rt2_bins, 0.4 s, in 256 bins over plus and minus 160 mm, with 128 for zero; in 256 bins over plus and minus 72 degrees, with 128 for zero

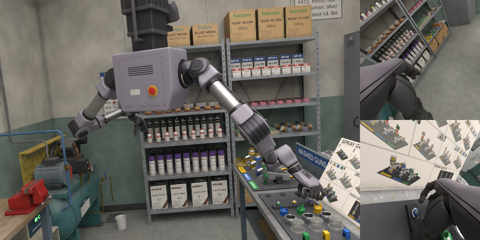R 181 -631 33, 1 3 -100, -25 -97 -3, 21, tips 16 22 109, 23 73 110, 5 44 74, -11 40 66, -27 37 59. L 401 362 283, 0 0 -100, -100 0 0, 96, tips 15 12 123, 26 -105 124, 5 -106 125, -16 -106 122, -40 -102 103. Base. Camera -1134 -683 583, 89 44 -13, 43 -90 -8

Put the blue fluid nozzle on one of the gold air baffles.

0 128 128 117 128 128 128 205 128 126 128 128 126 128 128 128 128 128 128 128 128 128 128 128 128 128 128 128 128 0 128 128 128 128 128 128 128 128 128 128 128 128 128 128 128 128 128 128
